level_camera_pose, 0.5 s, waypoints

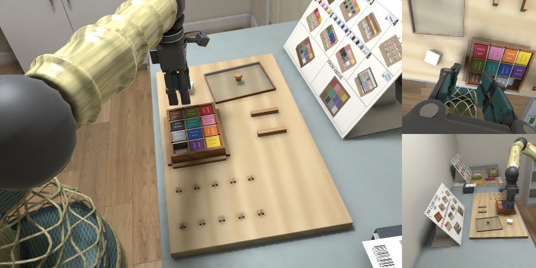R -112 581 728, 0 100 0, 0 0 -100, 47. Camera 691, -7 71 70, 99 10 0
R472645432500600500500500400047

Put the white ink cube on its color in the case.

R473650457500600501484501401047
